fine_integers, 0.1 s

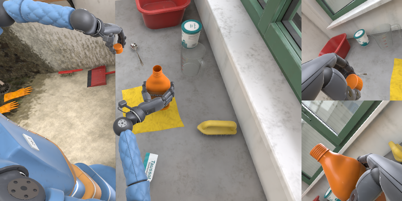R 586 -196 1101, 85 52 -5, 52 -85 0, 88, tips 16 -4 123, 29 104 122, 6 97 126, -17 100 122. L 599 31 1167, -1 1 -100, -99 -13 0, 29, tips 17 -23 123, 26 -70 125, 6 -67 124, -14 -43 56. Camera 212 -523 1764, 38 39 -84, 63 -77 -7
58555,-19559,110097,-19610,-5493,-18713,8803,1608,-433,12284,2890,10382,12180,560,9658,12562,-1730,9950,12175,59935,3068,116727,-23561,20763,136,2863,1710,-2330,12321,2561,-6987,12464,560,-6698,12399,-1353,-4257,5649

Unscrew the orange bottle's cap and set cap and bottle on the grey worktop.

61504,-23831,110284,-20619,-4081,-19605,7321,1734,2493,12290,3243,8312,12578,360,7263,12262,-2030,9051,12274,61088,4064,112358,-21916,22514,0,1358,2339,-6560,10405,2359,-4468,11568,560,-4767,11512,-1334,-4182,5714
